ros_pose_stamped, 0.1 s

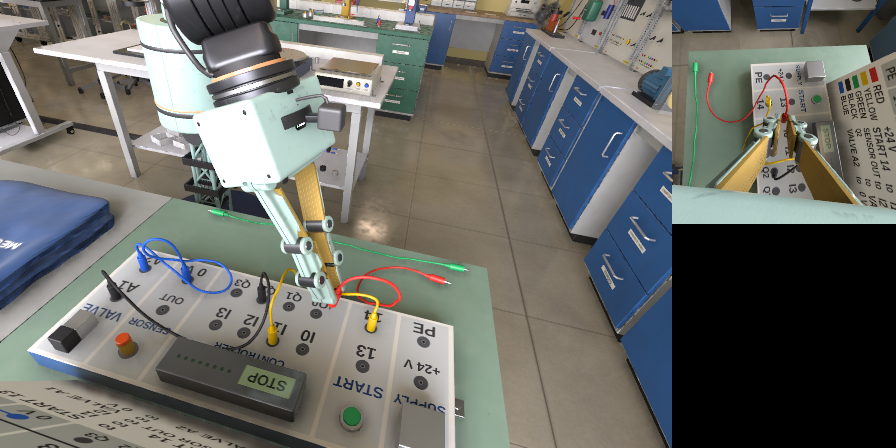R 740 -859 942, 38 -11 -92, -23 -97 2, 11. Camera 808 -1166 1279, -15 78 -61, 97 25 8
pose: {position: {x: 0.7404, y: -0.8595, z: 0.9424}, orientation: {x: 0.973, y: -0.111, z: 0.200, w: 0.031}}
gripper: {position: 0.0113}

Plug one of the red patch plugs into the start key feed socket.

pose: {position: {x: 0.7656, y: -0.8775, z: 0.9244}, orientation: {x: 0.951, y: -0.119, z: 0.284, w: 0.038}}
gripper: {position: 0.0000}
